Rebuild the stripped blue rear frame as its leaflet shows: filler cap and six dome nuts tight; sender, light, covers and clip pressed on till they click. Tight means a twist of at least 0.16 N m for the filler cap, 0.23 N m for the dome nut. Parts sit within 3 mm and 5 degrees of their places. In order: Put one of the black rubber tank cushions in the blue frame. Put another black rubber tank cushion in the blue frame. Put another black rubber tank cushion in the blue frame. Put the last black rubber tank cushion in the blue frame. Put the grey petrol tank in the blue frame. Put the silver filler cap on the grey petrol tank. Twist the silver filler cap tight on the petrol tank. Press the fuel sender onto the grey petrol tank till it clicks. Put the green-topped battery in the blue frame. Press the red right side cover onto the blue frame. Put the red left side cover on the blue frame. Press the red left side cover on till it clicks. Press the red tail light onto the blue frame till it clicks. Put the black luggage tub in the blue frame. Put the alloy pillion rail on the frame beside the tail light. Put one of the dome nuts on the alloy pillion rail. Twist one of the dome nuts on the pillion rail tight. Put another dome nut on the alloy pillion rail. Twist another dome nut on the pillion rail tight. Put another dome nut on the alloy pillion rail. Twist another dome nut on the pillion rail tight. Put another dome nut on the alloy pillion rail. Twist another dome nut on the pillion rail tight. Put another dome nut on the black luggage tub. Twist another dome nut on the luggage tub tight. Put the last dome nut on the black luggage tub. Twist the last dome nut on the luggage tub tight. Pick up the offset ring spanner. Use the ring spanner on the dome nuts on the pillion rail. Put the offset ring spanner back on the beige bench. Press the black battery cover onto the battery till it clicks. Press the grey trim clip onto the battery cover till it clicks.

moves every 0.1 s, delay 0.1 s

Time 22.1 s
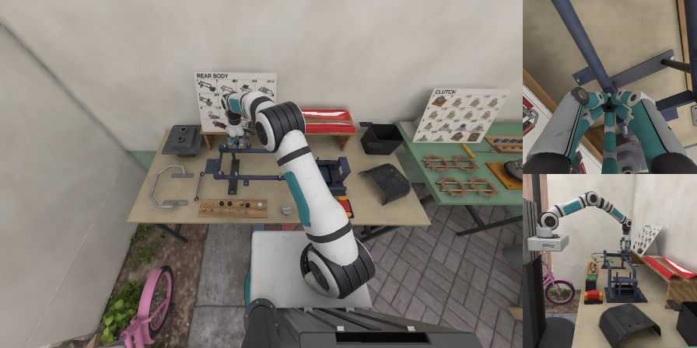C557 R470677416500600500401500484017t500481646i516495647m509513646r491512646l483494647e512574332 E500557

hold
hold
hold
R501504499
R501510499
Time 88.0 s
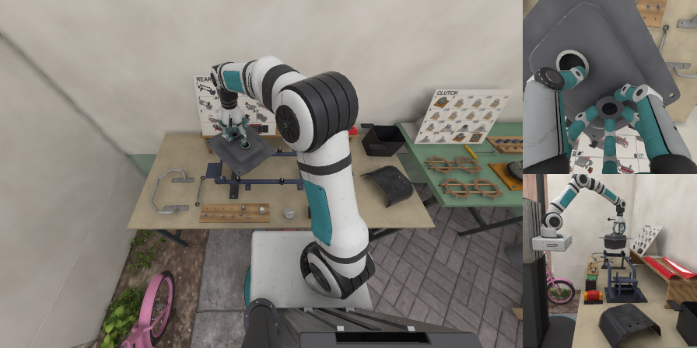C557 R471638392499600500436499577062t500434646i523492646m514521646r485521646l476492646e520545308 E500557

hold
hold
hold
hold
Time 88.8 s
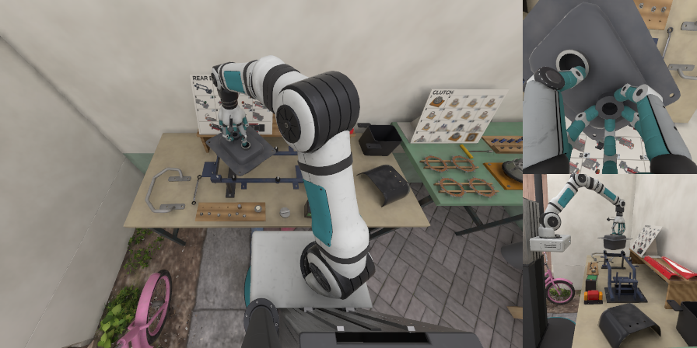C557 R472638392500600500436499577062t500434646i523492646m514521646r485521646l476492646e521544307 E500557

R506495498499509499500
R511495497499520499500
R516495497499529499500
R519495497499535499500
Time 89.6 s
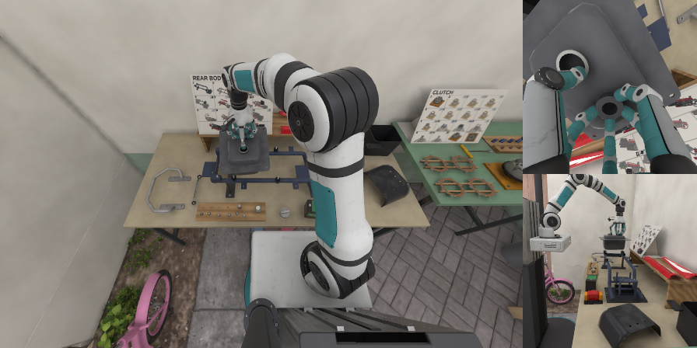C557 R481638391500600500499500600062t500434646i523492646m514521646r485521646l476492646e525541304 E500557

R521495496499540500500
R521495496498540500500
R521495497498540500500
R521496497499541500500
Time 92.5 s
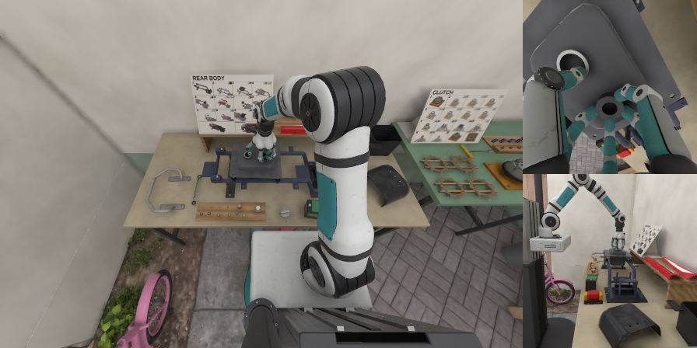C557 R504668388497600501600503499062t500434646i523492646m514521646r485521646l476492646e531544310 E500557

R502499499
R501500499
R501500499
R501500499
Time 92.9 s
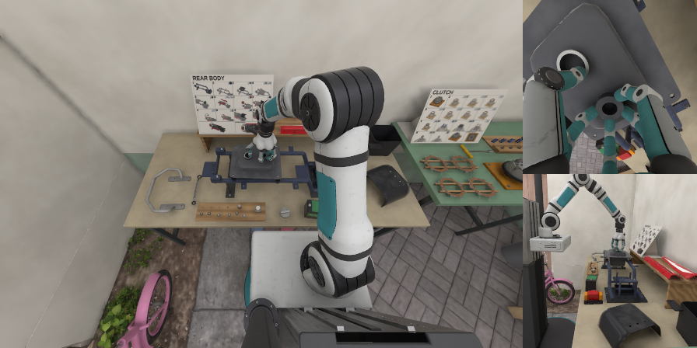C557 R504670388497600501600503499062t500434646i523492646m515521646r485521646l476492646e531544311 E500557

R501499499
hold
hold
hold
R501498499m482465473r516464473
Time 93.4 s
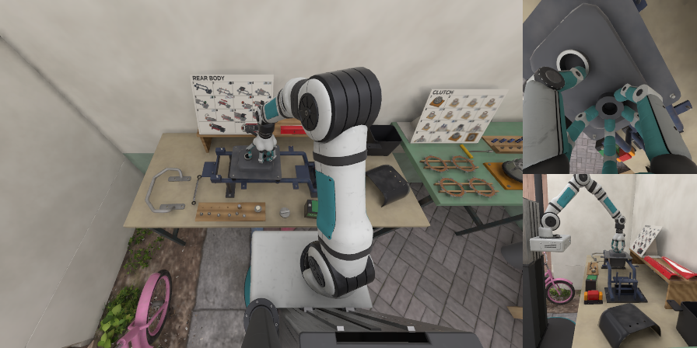C557 R504671388497600501600503499062t500434646i523492646m514521646r485521646l476492646e530545312 E500557

R501501499
R501503499
R501502499
R501500499
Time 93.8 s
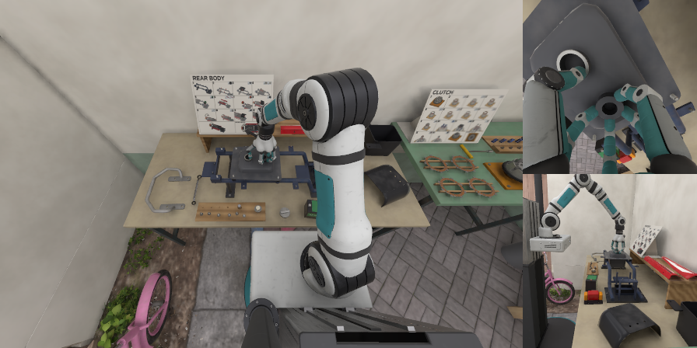C557 R504674388497600500600503499062t500434646i523492646m514521646r485521646l476492646e530546313 E500557

R501499499
hold
hold
Rt500491500i498501497m500498497r499499498l503501497
Rt500482498i507498499m504506499r496506499l493498499
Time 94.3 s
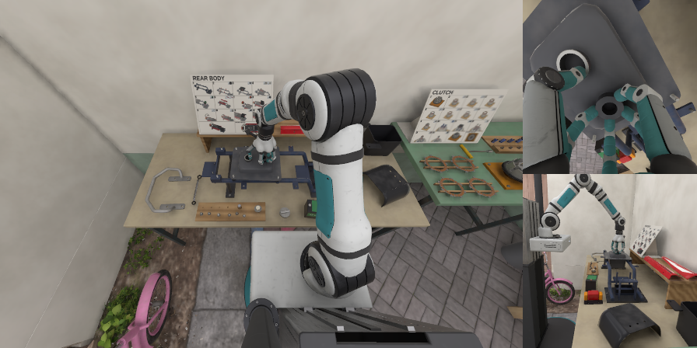C557 R504674389497600501600503499062t500434646i524492646m514521646r485521646l476492646e530546314 E500557

Rt500479496i507498499l493498499
Rt500484497i507498499m505506499r495507499l492498499
R501503499500500499500t500502501i506498501m505507501r496505501l493498501
Rt500512503i502500501m503503501r498502501l497499501
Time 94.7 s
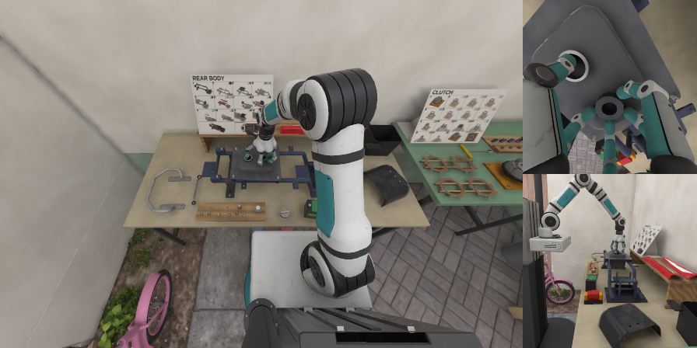C557 R504674389496600501600504499084t500414643i530490645m518526644r481526644l469490645e530546314 E500557

Rt500514503i500500501m501501502r500500503l500500501
R501498498t500507501m501500503r502498502l502500502
Rt500501500i499500501m500498503r504496502l504501502
Rm500499503r503497502l501500501
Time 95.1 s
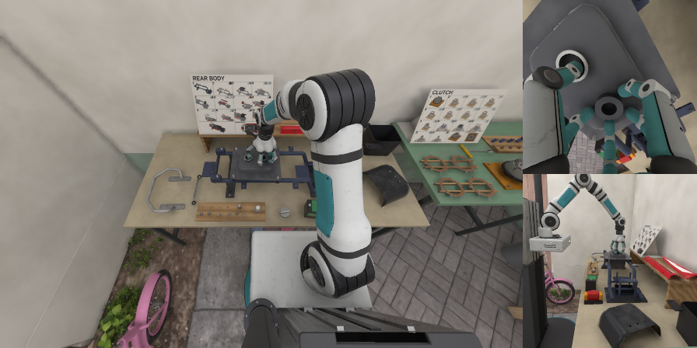C557 R504674389497600501600503499079t500427647i532490646m520528646r480527646l467489646e530546314 E500557

Rm500499502r500500501
R500504498t500499500m501500500r498502500l499500499
R500505498m501500498r498502499
R501501498m503502498r497503499
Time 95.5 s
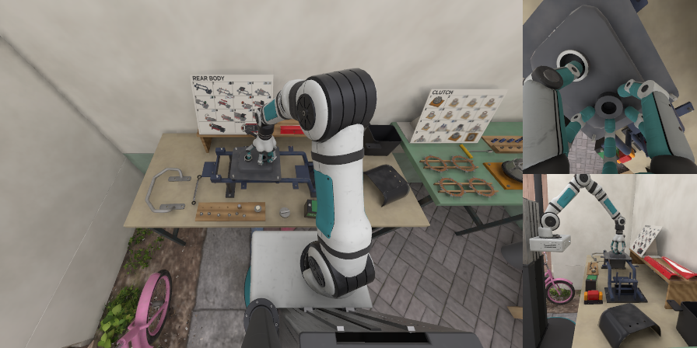C557 R503674389497600501600503499077t500426646i532490647m519528648r482525647l468489647e530546314 E500557

Rm504502498r496504499
Rr494506500
R501501498m499500500
R501490496i499501499m498499501r496504501
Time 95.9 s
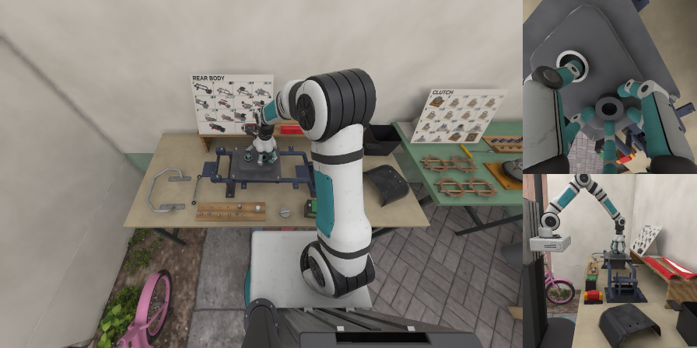C557 R504674389497600501600503499082t500425646i532490647m523529645r479529645l468490646e530546314 E500557

R500481492r499501502
R497482483i499500500r502498502
R495486473t500501500r503497500l499500500
R493491464i500500501r503497500
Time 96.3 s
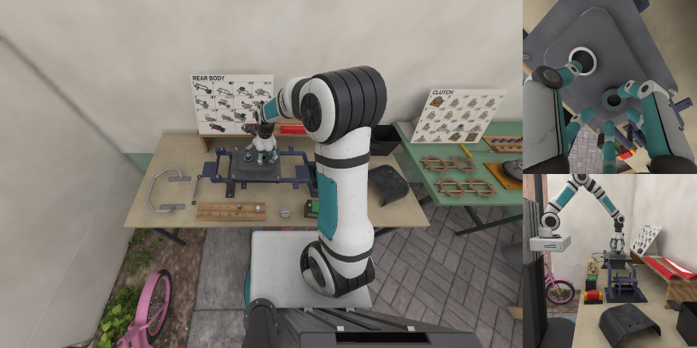C557 R503669385497600501600503499083t500425646i531490646m521529646r477531647l468490646e530543309 E500557

R492495459
R493499462
R495500470m499500501
R497500483
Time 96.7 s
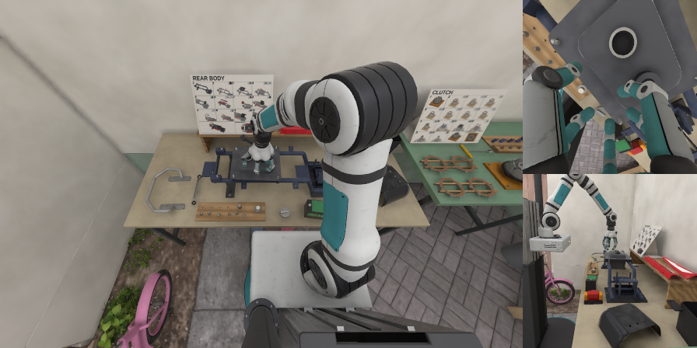C557 R499667370497600501600503499080t500426646i531490647m521528646r479528647l467490646e531537299 E500557

hold
R501499499
hold
B500499500
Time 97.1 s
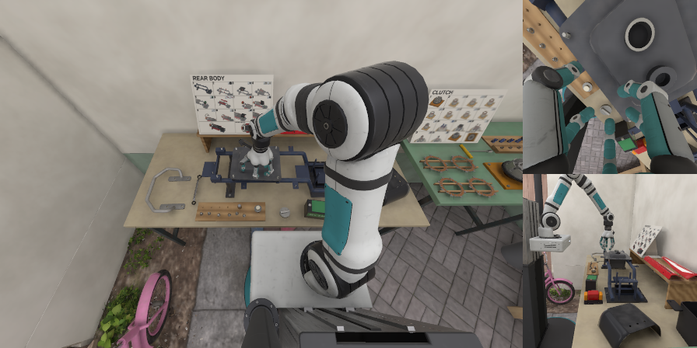C557 R498667366497600501600503499080t500426646i531490647m520529647r479528647l467490646e531536296 E500557

B498493500
B495481500
B492467500
B490455500
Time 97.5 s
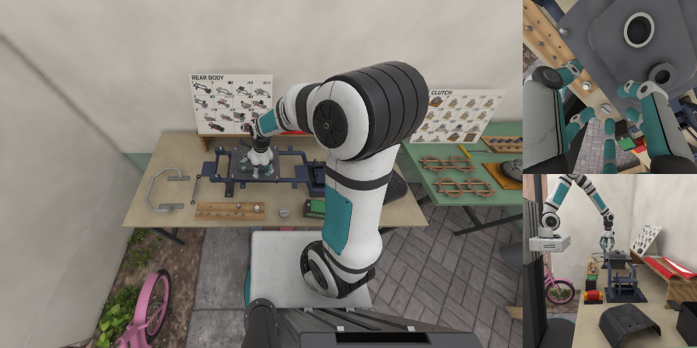C557 R499667366497600500600503499080t500426646i531490647m520528647r479528647l467490646e533536296 E500557

B488446501
B486442501
B486441501
B487444500
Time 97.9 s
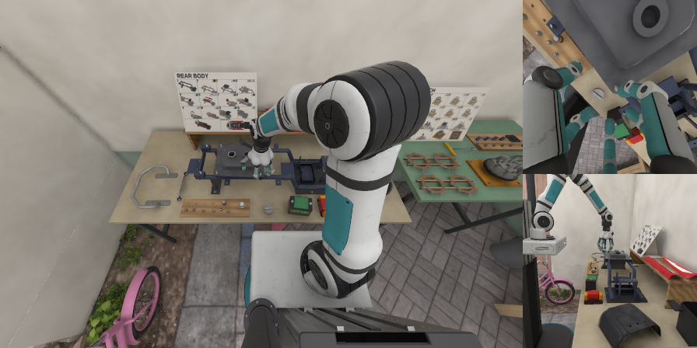C557 R499667366497600501600503499080t500426646i531490647m520528647r479528647l467490646e532536296 E500557

B488451500
B490460500
B493472500
B497486500
